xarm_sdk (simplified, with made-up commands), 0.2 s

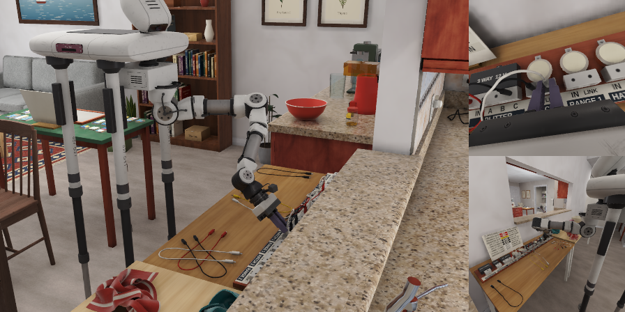R 811 -143 785, 72 0 -69, -1 -100 0, 11. Base. Camera 1321 -1523 1564, -43 84 -33, 89 45 -1
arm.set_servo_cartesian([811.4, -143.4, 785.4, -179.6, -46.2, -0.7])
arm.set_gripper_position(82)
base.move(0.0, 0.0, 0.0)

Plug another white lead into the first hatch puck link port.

arm.set_servo_cartesian([811.8, -142.0, 773.5, -179.6, -45.3, -0.8])
arm.set_gripper_position(1)
